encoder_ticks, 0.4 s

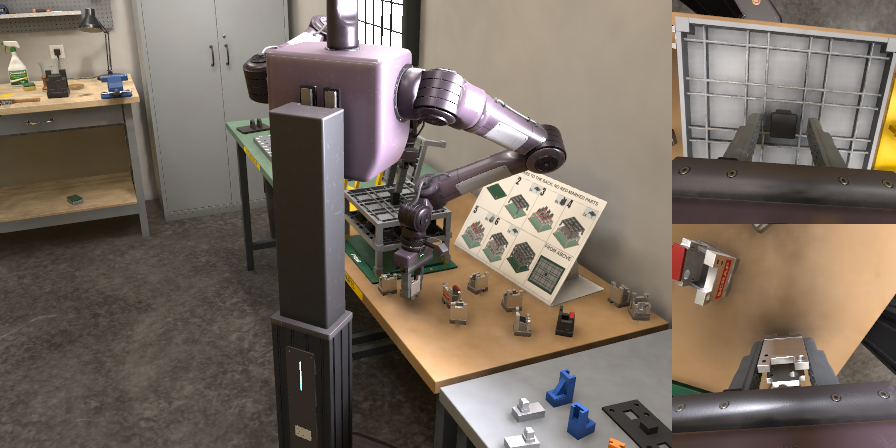R joints 56 42 -124 124 -49 -51 82, 154 -146 43, -1 0 -100, -98 20 1, 41. L joints 104 5 -119 96 -68 19 138, 395 20 223, -15 13 -98, 65 76 0, 50. Torso joints 924. Base. Camera -1256 -723 906, 79 45 -41, 49 -87 -2
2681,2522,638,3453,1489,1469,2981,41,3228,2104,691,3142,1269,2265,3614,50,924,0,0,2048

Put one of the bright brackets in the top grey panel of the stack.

2822,2590,693,3464,1390,1627,2859,23,3316,2266,709,3250,1315,2200,3574,50,924,0,0,2048
